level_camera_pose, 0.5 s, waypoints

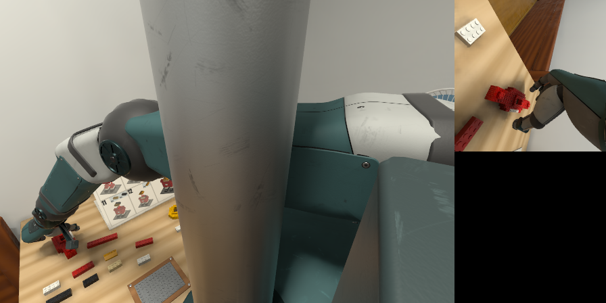R -500 489 440, -12 78 61, -95 8 -30, 50, tips 15 3 124, 15 91 125, 6 44 75. Base. Camera 533, -1 47 88, 100 3 0
R375622360488578561405508470050t500500500i500500500m500500500 B500500500

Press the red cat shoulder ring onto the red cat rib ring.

R375629360488578561405508470040t500506500i500494500
